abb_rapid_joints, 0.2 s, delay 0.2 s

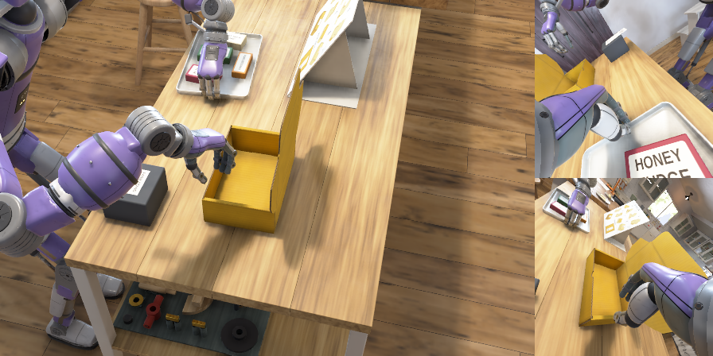R joints 94 51 -52 109 80 -68 -14, 541 -128 161, 16 1 -99, 47 88 9, 29, tips 15 25 124, 21 69 125, 4 69 125, -12 69 122. L joints 72 80 -58 108 113 -60 -70, 397 286 18, 0 0 -100, -11 99 0, 0, tips 15 -42 124, 21 -53 125, 4 -54 124, -12 -54 121. Torso joints 369. Base. Camera 863 -976 1088, -16 67 -72, 97 24 1
T_ROB_R: MoveAbsJ [94.1,50.6,-52.0,108.5,80.2,-68.1,-14.0], vmax, fine, tool0;
T_ROB_R: g_MoveTo 28.8;
T_ROB_R: Set_thumb [15.1,25.1,124.5];
T_ROB_R: Set_index [20.9,68.7,125.0];
T_ROB_R: Set_middle [4.5,69.0,124.8];
T_ROB_R: Set_ring [-12.5,69.2,121.7];
T_ROB_L: MoveAbsJ [71.7,80.2,-57.7,108.5,113.3,-59.8,-70.0], vmax, fine, tool0;
T_ROB_L: g_MoveTo 0.0;
T_ROB_L: Set_thumb [15.1,-41.6,123.6];
T_ROB_L: Set_index [21.3,-53.1,125.4];
T_ROB_L: Set_middle [4.1,-54.0,124.4];
T_ROB_L: Set_ring [-12.0,-54.2,121.4];
Set_torso [369.0];
Set_base [0.0,0.0,0.0];

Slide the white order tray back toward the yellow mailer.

T_ROB_R: g_MoveTo 28.7;
T_ROB_R: Set_thumb [15.4,25.3,124.0];
T_ROB_R: Set_index [21.0,68.6,125.0];
T_ROB_R: Set_middle [4.5,69.2,125.0];
T_ROB_R: Set_ring [-12.7,68.6,121.7];
T_ROB_L: MoveAbsJ [72.9,76.5,-57.8,110.8,108.4,-59.7,-63.9], vmax, fine, tool0;
T_ROB_L: Set_thumb [19.3,-74.3,105.7];
T_ROB_L: Set_index [19.1,-32.0,114.7];
T_ROB_L: Set_middle [4.7,-45.8,120.2];
T_ROB_L: Set_ring [-11.7,-50.1,119.9];
Set_base [0.0,0.1,0.0];
